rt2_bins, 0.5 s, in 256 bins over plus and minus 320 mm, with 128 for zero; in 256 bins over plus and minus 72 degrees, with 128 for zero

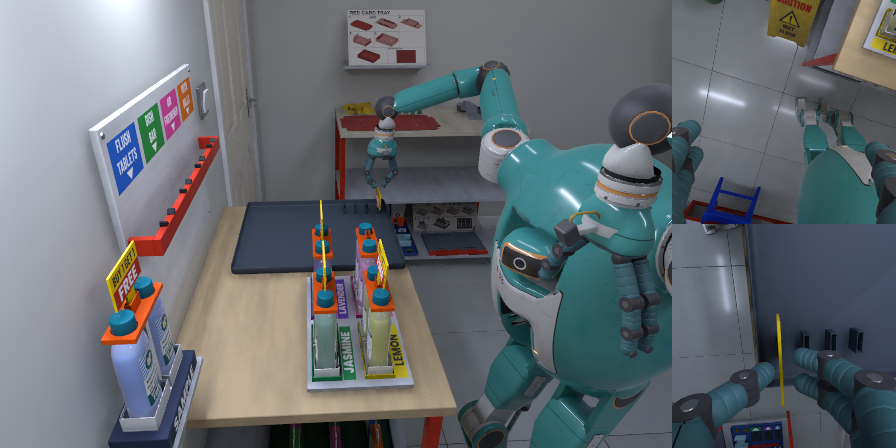R 182 -626 112, 6 -2 -100, 97 -24 6, 14, tips 0 -16 145, 12 15 147, -12 15 146. L 270 255 316, 0 0 -100, 0 -100 0, 126, tips 0 75 145, 12 -74 147, -12 -74 147. Base. Camera 714 594 676, -27 -84 -47, -95 30 0

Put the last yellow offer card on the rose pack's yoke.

0 126 126 125 128 128 128 226 128 128 128 128 128 128 128 128 128 128 128 128 128 128 128 0 128 128 128 128 128 128 128 128 128 128 128 128
